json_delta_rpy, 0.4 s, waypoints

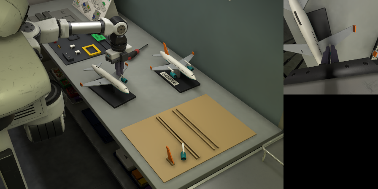R 668 337 89, -1 -1 -100, 99 15 -1, 5. Base. Camera 110 -750 907, 42 67 -61, 85 -52 0

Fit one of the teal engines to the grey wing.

{"arm": {"position": {"x": 1.1, "y": -0.6, "z": -2.1}, "grip": 0.00}, "base": {"forward": -0.1, "left": 0.1, "turn_left": 0.0}}
